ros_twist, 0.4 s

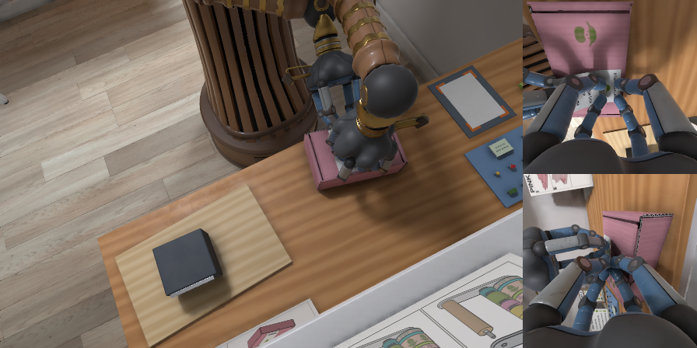R 572 17 898, 88 -19 -44, -15 76 -64, 2, tips 0 -10 179, 11 0 179, 0 11 178, -11 1 178. L 649 -2 885, 0 0 -100, 85 53 0, 28, tips 0 25 179, 23 0 178, -1 -23 178, -25 0 179. Base. Camera 837 -270 1601, -33 8 -94, 42 91 -7

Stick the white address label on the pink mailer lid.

right_twist: {linear: {x: 0.000, y: 0.000, z: 0.000}, angular: {x: 0.00, y: 0.00, z: 0.00}}
right_gripper: {position: 0.000}
right_thumb: {thumb_x: 0.003, thumb_y: -0.003, thumb_z: 0.003}
right_index: {index_x: 0.000, index_y: 0.000, index_z: 0.000}
right_middle: {middle_x: 0.000, middle_y: 0.000, middle_z: 0.000}
right_ring: {ring_x: 0.000, ring_y: 0.000, ring_z: 0.000}
left_twist: {linear: {x: 0.000, y: 0.000, z: -0.009}, angular: {x: 0.00, y: 0.00, z: 0.00}}
left_gripper: {position: 0.032}
left_thumb: {thumb_x: 0.000, thumb_y: 0.000, thumb_z: 0.000}
left_index: {index_x: 0.000, index_y: -0.002, index_z: 0.002}
left_middle: {middle_x: 0.001, middle_y: -0.004, middle_z: 0.002}
left_ring: {ring_x: 0.000, ring_y: 0.000, ring_z: 0.000}
cmd_vel: {linear: {x: 0.000, y: 0.000}, angular: {z: 0.000}}
